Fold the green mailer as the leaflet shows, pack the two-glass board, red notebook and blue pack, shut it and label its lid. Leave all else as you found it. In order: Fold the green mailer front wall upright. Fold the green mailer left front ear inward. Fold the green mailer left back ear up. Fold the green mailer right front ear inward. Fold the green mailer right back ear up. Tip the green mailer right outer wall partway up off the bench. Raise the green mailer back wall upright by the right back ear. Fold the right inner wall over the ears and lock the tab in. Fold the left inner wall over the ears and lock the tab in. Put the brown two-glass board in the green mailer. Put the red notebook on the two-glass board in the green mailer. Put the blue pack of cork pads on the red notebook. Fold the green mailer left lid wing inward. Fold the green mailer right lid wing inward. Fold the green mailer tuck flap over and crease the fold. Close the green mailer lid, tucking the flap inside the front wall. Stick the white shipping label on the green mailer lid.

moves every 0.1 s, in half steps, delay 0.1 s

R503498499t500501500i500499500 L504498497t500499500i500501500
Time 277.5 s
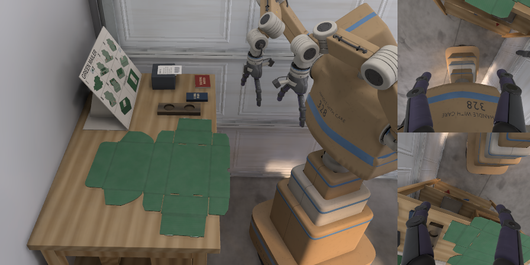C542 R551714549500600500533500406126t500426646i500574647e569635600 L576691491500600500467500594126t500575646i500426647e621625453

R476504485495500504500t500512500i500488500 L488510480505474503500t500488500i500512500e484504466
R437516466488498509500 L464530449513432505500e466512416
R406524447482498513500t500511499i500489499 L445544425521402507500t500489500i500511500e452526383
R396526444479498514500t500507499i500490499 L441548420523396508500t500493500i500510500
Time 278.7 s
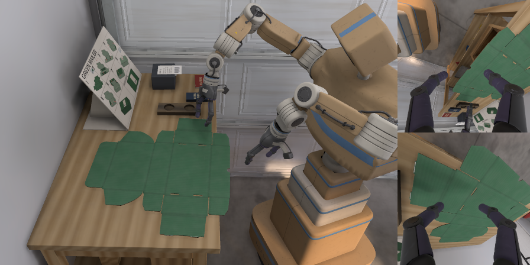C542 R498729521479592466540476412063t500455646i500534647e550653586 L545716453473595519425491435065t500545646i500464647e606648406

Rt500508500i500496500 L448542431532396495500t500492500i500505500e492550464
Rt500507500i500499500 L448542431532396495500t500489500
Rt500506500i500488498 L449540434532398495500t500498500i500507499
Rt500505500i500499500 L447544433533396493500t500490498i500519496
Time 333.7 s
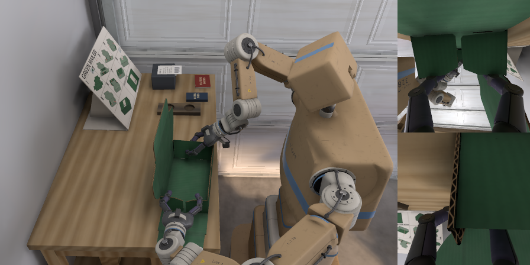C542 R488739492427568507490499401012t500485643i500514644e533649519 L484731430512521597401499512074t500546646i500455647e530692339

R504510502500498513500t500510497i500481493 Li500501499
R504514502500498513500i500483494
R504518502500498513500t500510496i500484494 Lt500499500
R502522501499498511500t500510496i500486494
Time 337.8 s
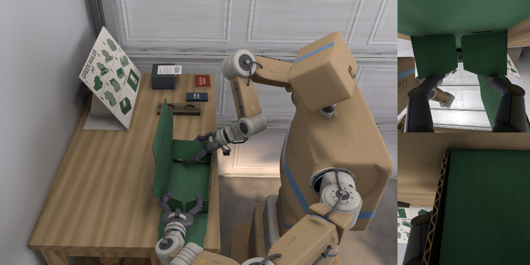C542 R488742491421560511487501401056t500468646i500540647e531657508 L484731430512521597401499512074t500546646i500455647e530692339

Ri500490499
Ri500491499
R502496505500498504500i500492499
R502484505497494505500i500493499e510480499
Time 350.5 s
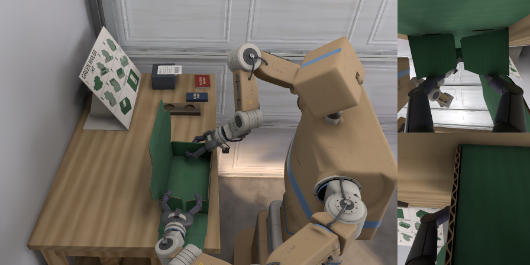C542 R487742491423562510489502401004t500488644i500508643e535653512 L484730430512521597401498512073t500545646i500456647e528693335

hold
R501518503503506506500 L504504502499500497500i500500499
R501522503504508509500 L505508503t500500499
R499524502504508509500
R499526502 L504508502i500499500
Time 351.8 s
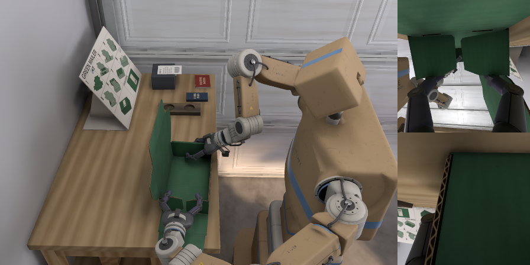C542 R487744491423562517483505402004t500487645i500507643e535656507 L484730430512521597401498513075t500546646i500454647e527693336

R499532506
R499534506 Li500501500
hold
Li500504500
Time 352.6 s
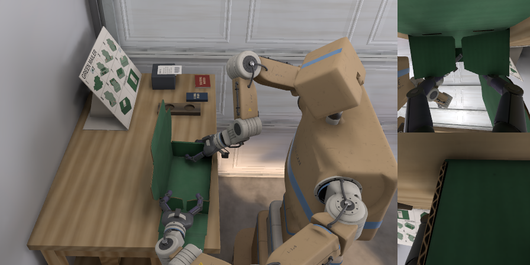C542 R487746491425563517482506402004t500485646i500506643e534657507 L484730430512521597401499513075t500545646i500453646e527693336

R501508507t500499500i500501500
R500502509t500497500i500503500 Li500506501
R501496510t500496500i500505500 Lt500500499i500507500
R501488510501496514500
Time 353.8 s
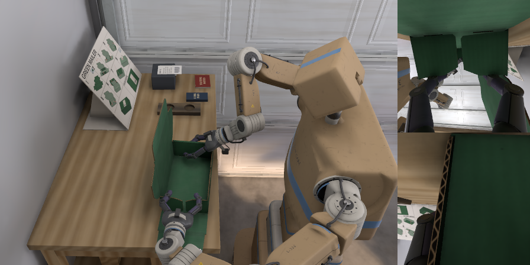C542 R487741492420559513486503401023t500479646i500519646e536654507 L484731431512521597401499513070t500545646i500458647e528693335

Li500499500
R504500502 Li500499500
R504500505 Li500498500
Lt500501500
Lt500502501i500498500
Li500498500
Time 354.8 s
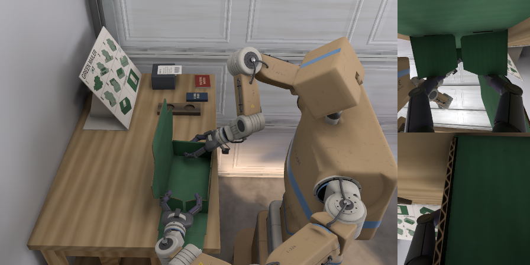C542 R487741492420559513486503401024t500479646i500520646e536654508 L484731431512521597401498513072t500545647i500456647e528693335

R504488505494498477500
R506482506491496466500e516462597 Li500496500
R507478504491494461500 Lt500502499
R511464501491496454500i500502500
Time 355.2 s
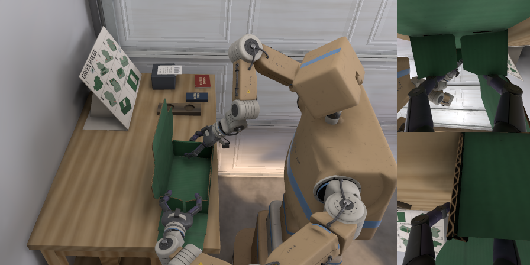C542 R488738493434574509488501401045t500469646i500530646e538647523 L484731431512521597401498513073t500545646i500455647e528693335

R518436496490498442500
R523412492486496438500
R523402487482494445500
R516424491484496462500 Lt500503500i500496499
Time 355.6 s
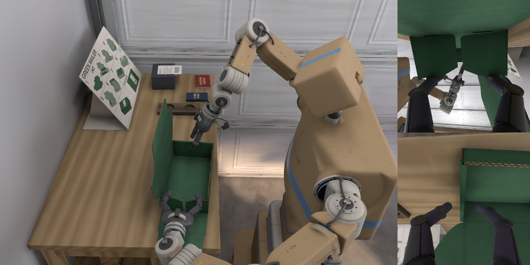C542 R493724491467595500491496400046t500468646i500531646e545640534 L484731431512521597401499513073t500545646i500455647e528693335

R507460495492498482500
hold
R502498501
hold
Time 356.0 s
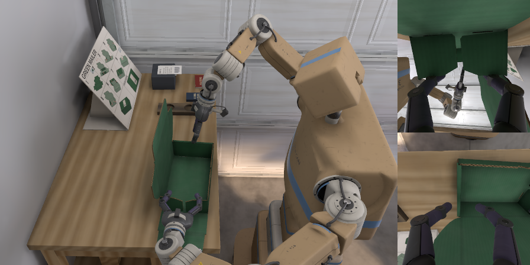C542 R493719490475597496492493401046t500468646i500531646e546639534 L484731431512521597401499513073t500545646i500455646e528693335

R501506514496500500500e501504514
R497518539488498498500e503516549
R495526552484496496500
R495532547486498497500
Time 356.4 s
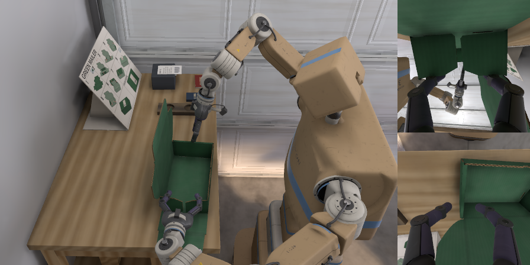C542 R493722496477597489493487401046t500468646i500531646e547642542 L484731431512521597401499513073t500545646i500455646e528693335

R497530528492498498500
R501526512 Li500496500
R501518503
R503514499
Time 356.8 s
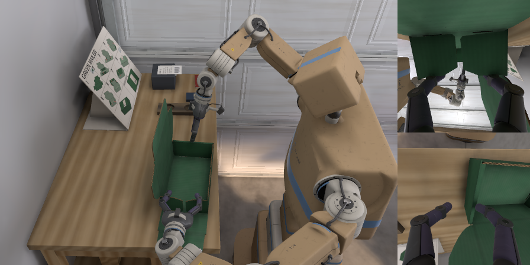C542 R492728499478596485494483402046t500468646i500531646e546646547 L484731431512521597401498513073t500545646i500455646e528693335

R503512499
R503512499 Lt500503501
R504512502 Li500496501
R504510502
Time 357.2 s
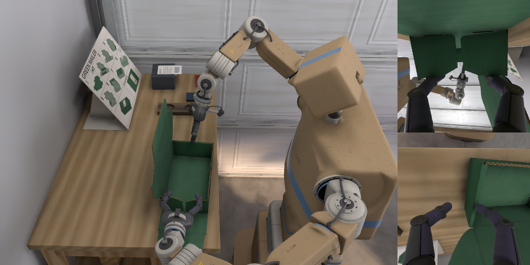C542 R492729499478596485494483402048t500468646i500533646e546647547 L484731431512521597401499513074t500546647i500455647e528693335

Ri500498501 Lt500502500
hold
Ri500495500
R503488504499498502500i500494500
R504466502497494505500i500493500 Lt500502499i500497499
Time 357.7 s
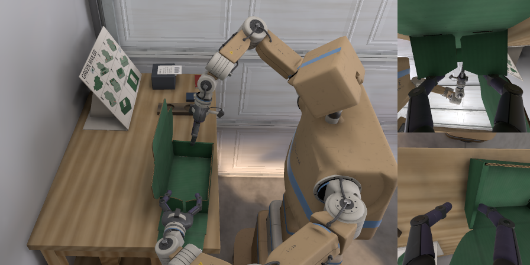C542 R492730499478596485494483402050t500468646i500535647e546647548 L484731431512521597401499513075t500546647i500454647e528693335

R505456498491480516500i500493499
R507464490480458533500i500497499
R508480489472440544500i500501500e550540597
R507486488468432551500
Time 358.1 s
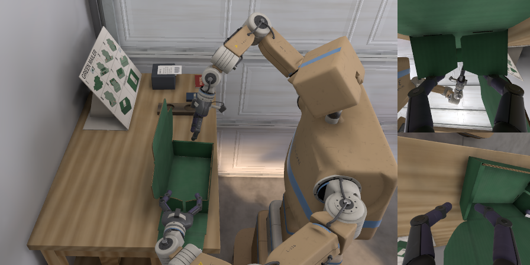C542 R493723497468590470517475405044t500468646i500529646e554649561 L484731431512521597401499513074t500545646i500455647e528693335

R507490488467430553500
R504496488466428554500
R500502491464428554500i500501500
R498506492464428554500
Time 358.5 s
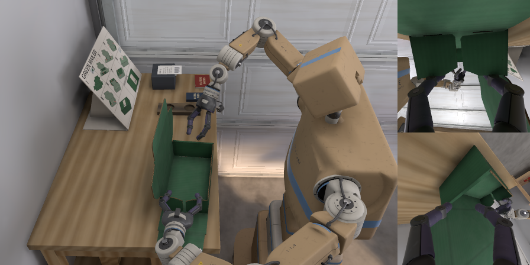C542 R493721494463565434570472434045t500468646i500530647e562666577 L484731431512521597401499513074t500546646i500455647e528693335

R497510494467430553500e486564509
R497516494467434553500
R498520495473448542500
R499528497484468525500
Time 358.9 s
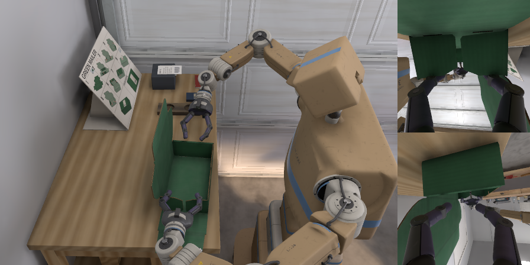C542 R493723492483537409597493479046t500468646i500531647e557679577 L484731431512521597401499513074t500545646i500455647e528693335

R501526498493484512500
R502520496 Lt500502501i500497500
R502514496
R501512498
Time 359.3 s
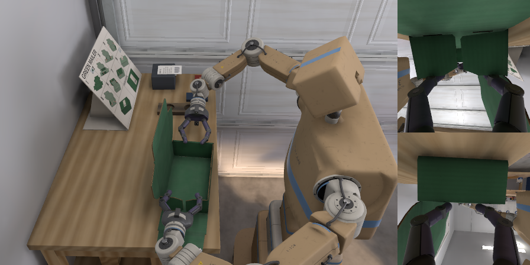C542 R493728491490531405600500490046t500468646i500531647e555683575 L484731431512521597401499513074t500546646i500455647e528693335

R502514501
R502518501
R502520501
Lt500501499
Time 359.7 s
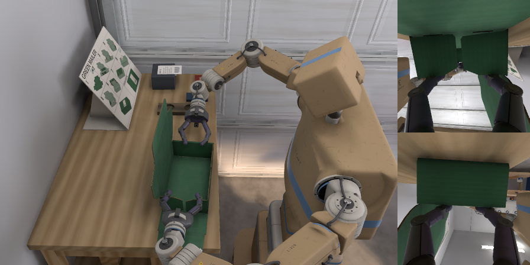C542 R493729491490530405600501490046t500469646i500531647e554684574 L484731431512521597401498513074t500546647i500455647e528693336

hold
Rt500499501
hold
Ri500499500
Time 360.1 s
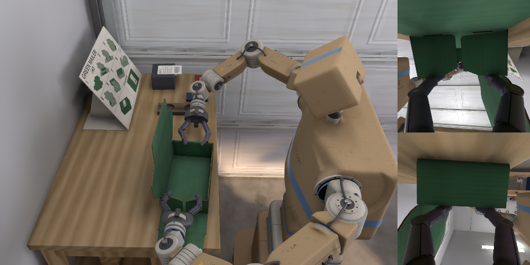C542 R493729491490530405599501490046t500469646i500531647e554684574 L484731431512521597401499513074t500545646i500455647e527693336

hold
hold
hold
R504522502
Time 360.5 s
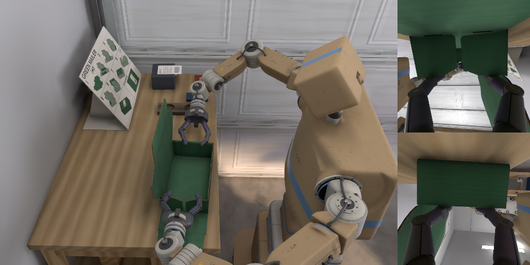C542 R493729491490530405599501490046t500469646i500531647e554684574 L484731431512521597401499513074t500545646i500455647e527693336

R504526502t500498500
hold
Ri500499500 Li500497499
R503516504i500499500
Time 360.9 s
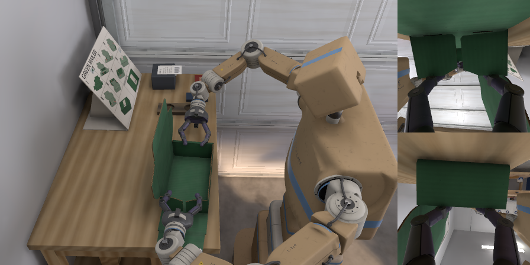C542 R493730491490530405599501490046t500469646i500531646e554684574 L484731431512521597401499513074t500545646i500455647e527693336

R503506504
R504496502 Lt500502501i500497500
R504486502
R504468502
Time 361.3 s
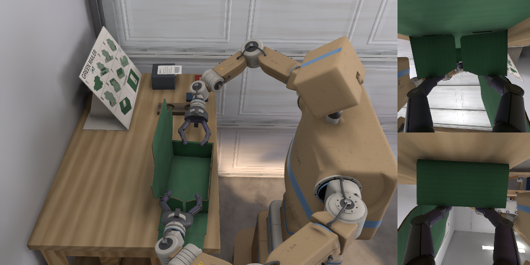C542 R493729491490531405599500490046t500468646i500531646e555683575 L484731431512521597401499513074t500545646i500455646e528693336

R502456501
R503468499t500501500
Ri500501500 Li500498501
hold
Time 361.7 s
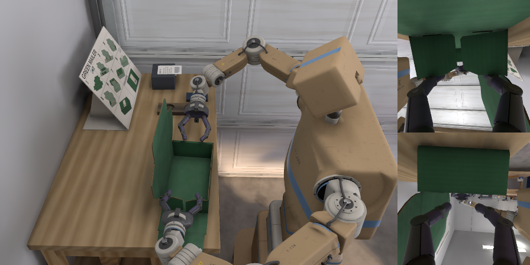C542 R493723491490531406599500490046t500468646i500530646e556680575 L484731431512521597401498513074t500545647i500455646e528693335

Lt500502499
hold
hold
R502498496 Li500499500
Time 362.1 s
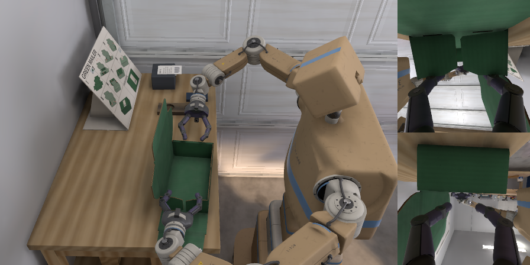C542 R493723491490531405599500490046t500468646i500531646e556680575 L484731431512521597401499513074t500545646i500455647e528693335

hold
hold
Li500498499
hold
Li500498499
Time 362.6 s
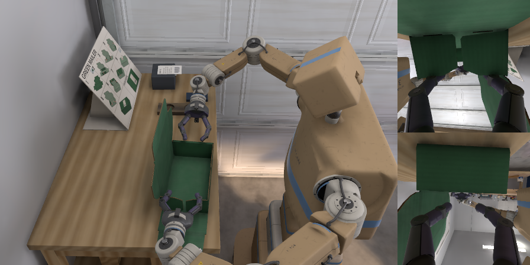C542 R493723491490531405599500490046t500468646i500531646e556680575 L484731431512521597401499513074t500546646i500455647e528693335

R502492492508518489500 Lt500504500i500496500
R503484481523548469500e526450511 Lt500505500i500495500
R506478472535570455500
R506478467541578449500 Lt500505500i500495500
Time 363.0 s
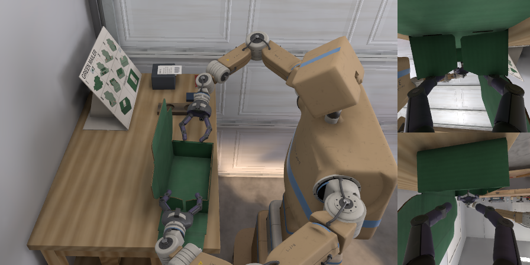C542 R493721488472547416591485461046t500468646i500531646e560672577 L484731431512521597401499513076t500547646i500454647e528693335

R502482467544580448500
R497486464544580448500e442376387
R493494458543580450500e432376339 L505494496499498497500
R490500451545582449500 L505468491499496497500i500495500
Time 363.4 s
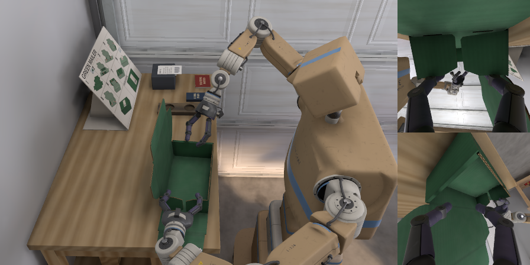C542 R492720482459580456549478416046t500468646i500531646e551649557 L484730431512521597401499512079t500549646i500453647e528693335

R487512448543580450500 L503448477501496498500
R489524444539576453500 L501446455t500499500i500501500
R493546449530562462500 L502462454500498500500t500497500i500503500
R498570458518534480500 L501478473
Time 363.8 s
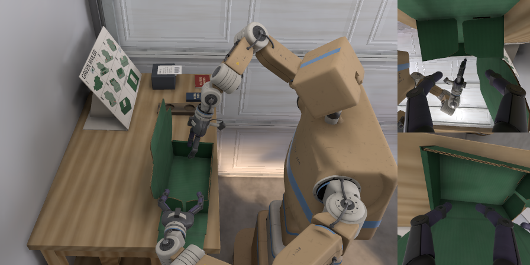C542 R489726472477597498495497400046t500468646i500531646e541644515 L484721423510520597400500510082t500550646i500451647e532688329

R502572476506512494500 Lt500498500
R502542492
R503510499 Li500501500
hold
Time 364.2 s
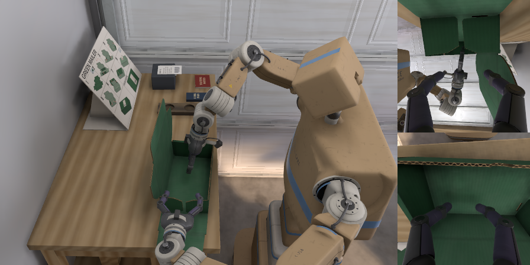C542 R489735469479598502489500401046t500468646i500531646e537650509 L484721423510521597400500510079t500548646i500452647e533688329

hold
hold
hold
R502498505 L504498502
hold
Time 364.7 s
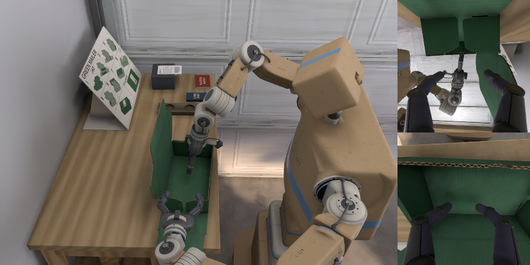C542 R489736469479598502489500401046t500468646i500531646e537650509 L484721422510521597400500510079t500548646i500453647e533688329

hold
L502498501
hold
R504500502 L504496497497498496500t500496500i500505500
R504512502 L510490469488486471500t500489500i500512500
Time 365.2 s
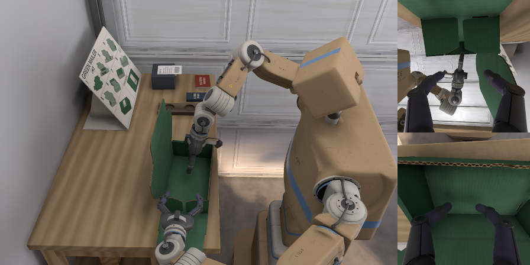C542 R489736469479598502489500401046t500468646i500531646e537650509 L484721422509521597400501509077t500547646i500453647e533688328

R504524502 L517484434478470440500i500512500
R504532502 L519484415470460420500t500489500i500512500
R504532502 L515486417469460418500t500498500i500504500
R503530504e493516492 L506492426468460417500t500493499i500510498
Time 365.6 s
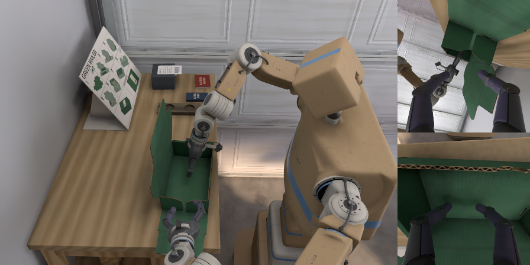C542 R489742469479598502489500401046t500468646i500531646e535654509 L486719407499536593413546481052t500535646i500466647e544682319

R503524504 L499498434466460416500t500499500i500503500
R502520501 L494504440468460417500t500493499i500509498e484458517
R502518501 L489508444468460417500t500499500i500501500
R502516501 L488522450470464425500i500498501
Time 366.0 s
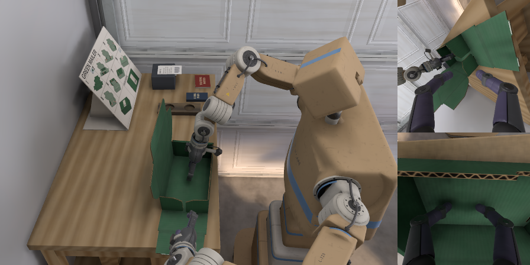C542 R489745469479598502489500401046t500468646i500531646e535655509 L485721393501556583461577449040t500530645i500473645e543675320

L488540459475470437500t500501501
Rt500502500i500498500 L492562477484482462500
Rt500506499i500493499 L498574495492494485500
R503514504t500509498i500488498 L502554501
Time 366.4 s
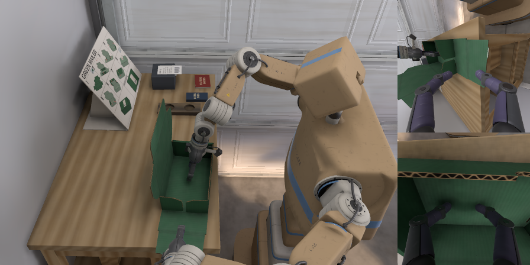C542 R489746469479598503489500401046t500467645i500530645e535655508 L484732387508564577493577437045t500531646i500470647e536675326

Rt500511498i500486498
hold
Rt500507500i500496500 L504496502
Rt500503501i500504502 L502500501
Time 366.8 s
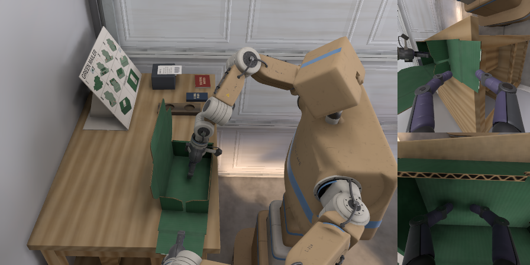C542 R489746470479598504489502401030t500472644i500518643e535655508 L484735387508564576493577436045t500531646i500470647e536676326

Rt500497502i500513503 L503516504500498500500
Rt500497502i500514503 L505532507
Rt500497502i500516503 L505538507
Rt500497502i500515503 L502532508
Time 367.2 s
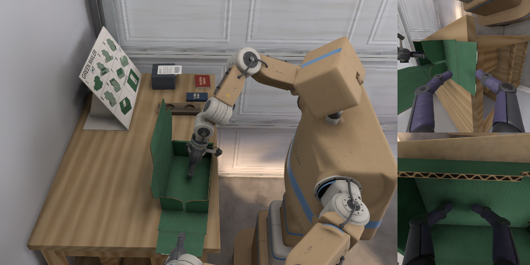C542 R489746470479598504489501401038t500469645i500524645e535655508 L484741388507564577494577436045t500531646i500470647e536680326

Ri500515503 L504518518
Rt500497502i500515503 L504504527
Ri500515503 L504488522
Rt500497502 L502476513
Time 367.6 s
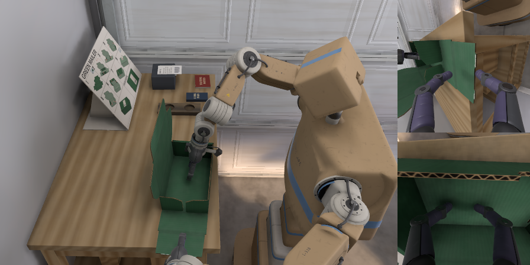C542 R489745470479598503489501401042t500469646i500528645e535655508 L484743392508564576494577436045t500531646i500470647e535681326

Ri500514503 L503470506
R503514499498498499500i500514503 L503470511
Ri500514503 L504482531
Rt500496501 L506494556e490498510
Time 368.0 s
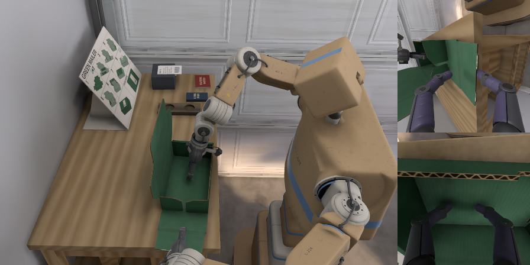C542 R489745470479598503489501401044t500469646i500530646e535655508 L485739394507564576494577436045t500532646i500470647e535680326

R502516501i500515502 L510496571
L510486571
L508474570497500501500
L506464565
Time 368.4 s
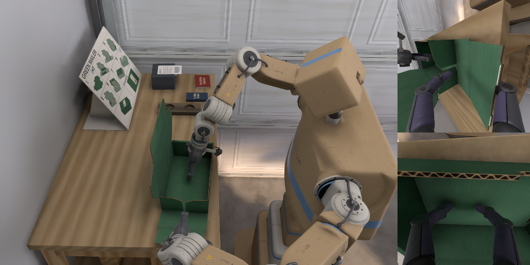C542 R489745470479598503489501401044t500469646i500530646e535655508 L486737408507565576494576435046t500532646i500470647e532679329

Ri500516503 L507452563495500502500t500499499
L509448559488500501500
Rt500496501 L509450564480500503500t500498499
Ri500517503 L507456563478500502500t500497500
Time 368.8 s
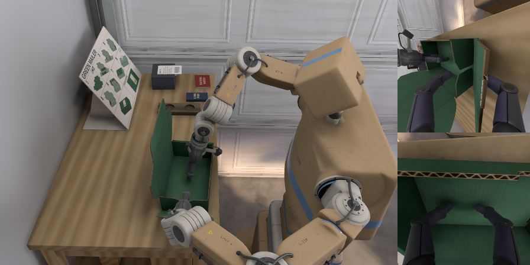C542 R489745470479598503489500401044t500469646i500530646e535655508 L487728420507571570493571430047t500534646i500470647e528673336

L504436527486500501500
Rt500495501 L500408484t500496500
L495394450
L493404437503500499500e529446488
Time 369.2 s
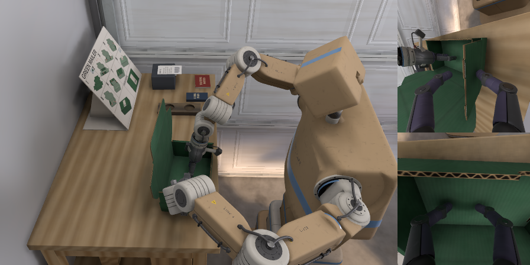C542 R489745470479598502489500401044t500469646i500530646e535655508 L487712419506575566493566425045t500531646i500469647e528663339

Ri500518502 L485460422t500498500
L477516404
L474552393t500501500
Ri500519503 L476562389
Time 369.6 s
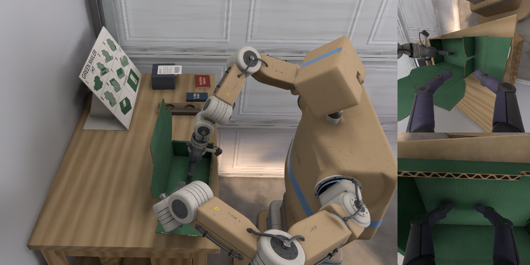C542 R489745470479598502489500401044t500469646i500530646e535655509 L483711401506574567493567426044t500530646i500469647e533661335

L481568392
L486568399t500501500
Rt500494502 L493546433
Ri500520503 L499516477
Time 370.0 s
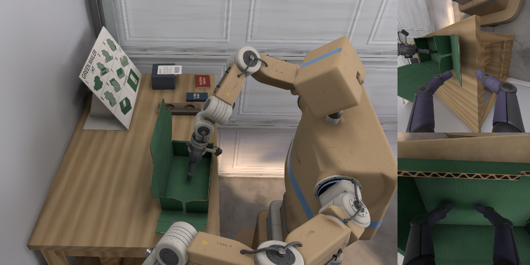C542 R489745470479598502489500401044t500469646i500530646e535655509 L479724381507574567493567426045t500531646i500469647e533665333

hold
Ri500520502
Rt500494501 L503502504
L501532503
